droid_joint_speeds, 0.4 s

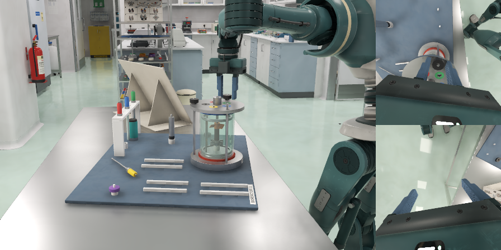R joints 117 30 -97 103 -65 92 -108, 407 -88 378, 0 0 -100, 0 100 0, 110. L joints 57 102 -64 135 -89 81 -23, 269 385 220, 0 -1 -100, -83 -55 1, 37. Torso joints 467. Base. Camera -744 1142 474, 83 -49 -27, -51 -86 0

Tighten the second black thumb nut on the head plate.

[0.00, 0.00, 0.00, 0.00, 0.00, 0.00, 0.00, 0.00, -0.08, 0.01, 0.07, 0.01, -0.01, -0.02, 2.05, 0.67, 0.000, 0.000, 0.000, 0.000]
